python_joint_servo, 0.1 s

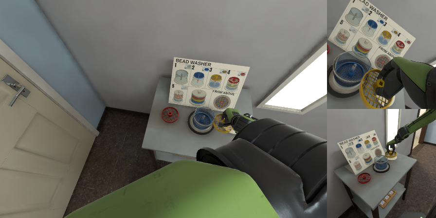R joints -38 48 98 -38 76, 276 -468 132, 1 0 -100, 79 -62 1, 19, tips 15 27 124, 24 62 125, 6 62 125, -10 43 56. Torso joints 909. Base. Camera 108 -28 886, 44 -20 -88, -42 -91 0
arm.servo_j([-0.664, 0.844, 1.718, -0.670, 1.332])
arm.gripper.move(0.019)
arm.move_thumb(0.015, 0.027, 0.124)
arm.move_index(0.024, 0.062, 0.125)
arm.move_middle(0.006, 0.062, 0.125)
arm.move_ring(-0.010, 0.043, 0.056)
torso.move(0.909)
base.move(0.000, 0.000, 0.000)

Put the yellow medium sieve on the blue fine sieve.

arm.servo_j([-0.569, 0.771, 1.762, -0.757, 1.236])
arm.gripper.move(0.005)
arm.move_thumb(0.016, 0.046, 0.119)
arm.move_index(0.022, 0.051, 0.122)
arm.move_middle(0.006, 0.054, 0.121)
